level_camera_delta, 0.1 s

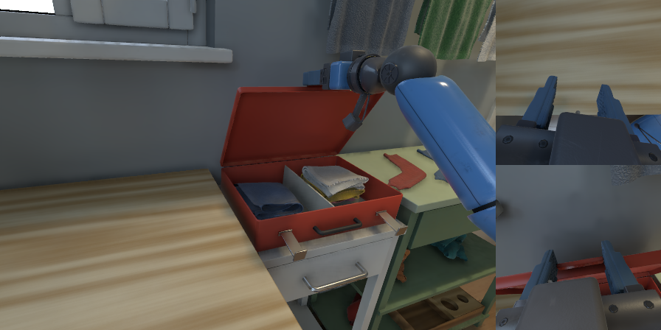R 169 71 655, -34 18 92, 94 1 35, 60. L -156 222 20, -33 81 49, 95 29 15, 55. Base. Camera 1103, 2 41 91, 100 -5 0

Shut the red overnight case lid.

R505516480498501498490 L499500500500500500500 B500500500
